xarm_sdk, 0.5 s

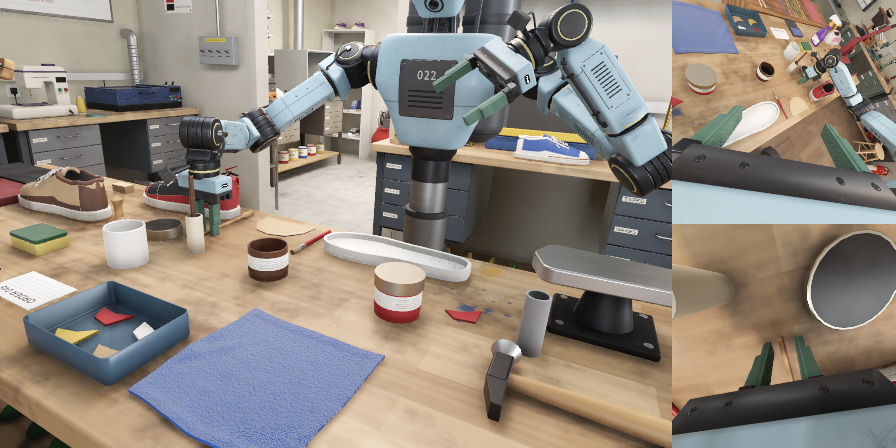R 514 -332 12, 0 0 -100, 0 -100 0, 30. L 370 142 309, 39 -71 -59, -63 -67 39, 110. Camera 1188 357 359, -83 -45 -33, -49 87 3
right.set_servo_cartesian([514.2, -331.8, 12.0, -180.0, -0.1, -0.3])
right.set_gripper_position(233)
left.set_servo_cartesian([370.4, 141.9, 308.5, 146.1, -44.9, -17.5])
left.set_gripper_position(850)

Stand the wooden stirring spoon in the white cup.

right.set_servo_cartesian([514.2, -331.9, 12.0, -180.0, -0.1, -0.3])
right.set_gripper_position(1)
left.set_servo_cartesian([370.4, 141.8, 308.5, 146.1, -44.9, -17.5])
